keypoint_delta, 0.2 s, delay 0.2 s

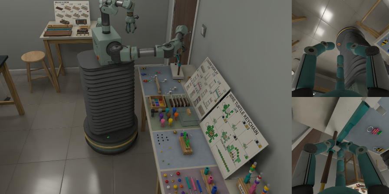R 295 910 1817, -4 98 18, -100 -3 -5, 12, tips 0 -24 148, 7 5 147, -7 5 147. L -124 831 2118, 0 100 0, 95 0 -31, 32, tips 0 24 146, 21 -12 147, -21 -12 147. Base. Camera 1867, 2 61 80, 100 -3 0

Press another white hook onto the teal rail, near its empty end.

R500515499489499499512499500t500505498i499497499m502496499 L500500500t500500500i500500500m500500500 B500500500
